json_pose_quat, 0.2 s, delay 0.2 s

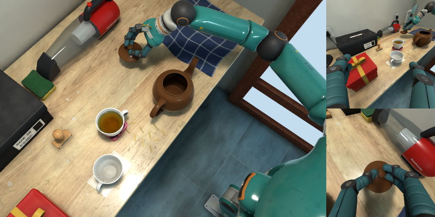R 724 -169 91, 52 41 -75, 79 -57 23, 12, tips 0 -15 145, 12 13 146, -12 16 147. L 426 378 214, 75 -53 -39, -61 -79 -11, 126, tips 0 75 145, 12 -74 147, -12 -74 147. Camera 352 253 922, 17 -34 -92, -80 -60 8
{"right": {"position": [0.724, -0.169, 0.091], "rotation": [0.053, -0.815, -0.461, -0.346], "gripper": 0.012, "thumb": [0.000, -0.015, 0.145], "index": [0.012, 0.013, 0.146], "middle": [-0.012, 0.016, 0.147]}, "left": {"position": [0.426, 0.378, 0.214], "rotation": [0.134, 0.779, -0.298, 0.535], "gripper": 0.126, "thumb": [0.000, 0.075, 0.145], "index": [0.012, -0.074, 0.147], "middle": [-0.012, -0.074, 0.147]}}

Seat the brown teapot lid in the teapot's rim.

{"right": {"position": [0.674, -0.172, 0.160], "rotation": [0.054, -0.815, -0.461, -0.346], "gripper": 0.000, "thumb": [0.000, -0.010, 0.144], "index": [0.012, 0.011, 0.145], "middle": [-0.012, 0.011, 0.145]}}
